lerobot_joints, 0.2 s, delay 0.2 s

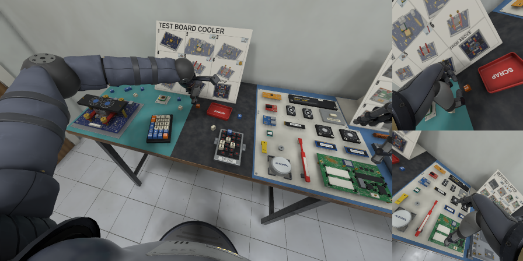R joints 83 94 -60 135 -102 82 -129, 400 -370 1038, 1 0 -100, 99 -17 1, 96, tips 15 -12 123, 21 106 124, 4 106 125, -13 107 122, -28 104 102. L joints 94 29 -104 88 61 -58 65, 649 95 891, 0 0 -100, -99 11 0, 12, tips 18 -28 107, 17 -66 108, 6 -43 74, -10 -40 66, -22 -39 60. Torso joints 631. Base. Camera 125 12 1335, 61 10 -78, 16 -99 0
{"right_j1.pos": 83.4, "right_j2.pos": 94.2, "right_j3.pos": -60.2, "right_j4.pos": 134.8, "right_j5.pos": -102.1, "right_j6.pos": 82.4, "right_j7.pos": -129.1, "right_grip.pos": 100, "right_thumb_x.pos": 14.9, "right_thumb_y.pos": -12.0, "right_thumb_z.pos": 123.1, "right_index_x.pos": 21.1, "right_index_y.pos": 105.7, "right_index_z.pos": 124.2, "right_middle_x.pos": 3.9, "right_middle_y.pos": 106.3, "right_middle_z.pos": 125.3, "right_ring_x.pos": -12.5, "right_ring_y.pos": 106.7, "right_ring_z.pos": 121.6, "right_little_x.pos": -28.2, "right_little_y.pos": 104.4, "right_little_z.pos": 102.2, "left_j1.pos": 94.5, "left_j2.pos": 28.8, "left_j3.pos": -104.4, "left_j4.pos": 87.6, "left_j5.pos": 60.8, "left_j6.pos": -57.9, "left_j7.pos": 64.9, "left_grip.pos": 12, "left_thumb_x.pos": 17.6, "left_thumb_y.pos": -27.9, "left_thumb_z.pos": 106.6, "left_index_x.pos": 17.3, "left_index_y.pos": -66.3, "left_index_z.pos": 108.1, "left_middle_x.pos": 6.5, "left_middle_y.pos": -43.4, "left_middle_z.pos": 74.0, "left_ring_x.pos": -9.9, "left_ring_y.pos": -40.1, "left_ring_z.pos": 66.0, "left_little_x.pos": -21.8, "left_little_y.pos": -38.9, "left_little_z.pos": 60.0, "t1.pos": 630.5, "forward.pos": 0.0, "left.pos": 0.0, "turn_left.pos": 0.0}

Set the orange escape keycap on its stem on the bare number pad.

{"right_j1.pos": 83.4, "right_j2.pos": 94.2, "right_j3.pos": -60.2, "right_j4.pos": 134.8, "right_j5.pos": -102.1, "right_j6.pos": 82.3, "right_j7.pos": -129.1, "right_grip.pos": 100, "right_thumb_x.pos": 14.9, "right_thumb_y.pos": -12.0, "right_thumb_z.pos": 123.1, "right_index_x.pos": 21.1, "right_index_y.pos": 105.6, "right_index_z.pos": 124.3, "right_middle_x.pos": 3.9, "right_middle_y.pos": 106.3, "right_middle_z.pos": 125.3, "right_ring_x.pos": -12.6, "right_ring_y.pos": 106.7, "right_ring_z.pos": 121.6, "right_little_x.pos": -28.2, "right_little_y.pos": 104.3, "right_little_z.pos": 102.2, "left_j1.pos": 93.2, "left_j2.pos": 28.2, "left_j3.pos": -104.7, "left_j4.pos": 87.3, "left_j5.pos": 59.3, "left_j6.pos": -57.4, "left_j7.pos": 65.8, "left_grip.pos": 12, "left_thumb_x.pos": 17.6, "left_thumb_y.pos": -27.5, "left_thumb_z.pos": 106.6, "left_index_x.pos": 17.3, "left_index_y.pos": -66.0, "left_index_z.pos": 108.2, "left_middle_x.pos": 6.4, "left_middle_y.pos": -43.4, "left_middle_z.pos": 74.1, "left_ring_x.pos": -9.6, "left_ring_y.pos": -40.4, "left_ring_z.pos": 65.8, "left_little_x.pos": -21.6, "left_little_y.pos": -38.9, "left_little_z.pos": 60.1, "t1.pos": 630.5, "forward.pos": 0.0, "left.pos": 0.0, "turn_left.pos": 0.0}
